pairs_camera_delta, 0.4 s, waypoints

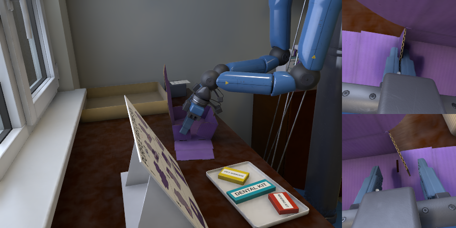R 76 -32 1349, -68 71 15, -7 -27 96, 62. L 51 64 1137, -43 84 32, 2 -35 94, 6. Base. Camera 503, -5 -94 -34

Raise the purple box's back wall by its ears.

R: position x=+15 y=+15 z=-4 rotation rx=+4.7 ry=+5.6 rz=-0.7 | L: position x=+4 y=+5 z=+2 rotation rx=-0.1 ry=-1.2 rz=+3.3 grip=-6 | base forward=+0 left=+0 turn_left=+0.0
